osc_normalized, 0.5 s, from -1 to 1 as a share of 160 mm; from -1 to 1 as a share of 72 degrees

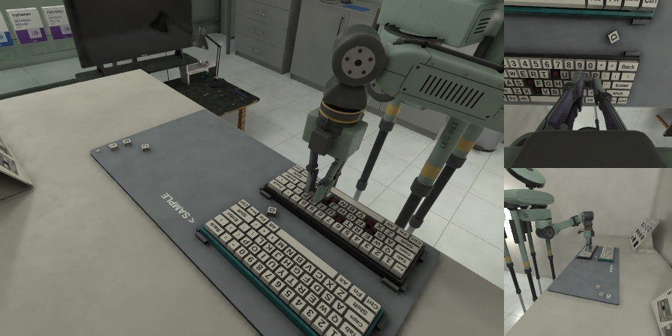R 569 91 68, 1 0 -100, 17 -99 0, 15. Camera 949 334 440, -51 -59 -62, -79 60 8

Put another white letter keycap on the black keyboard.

[-0.076, 0.086, 0.002, -0.001, 0.003, -0.015, 0.78]
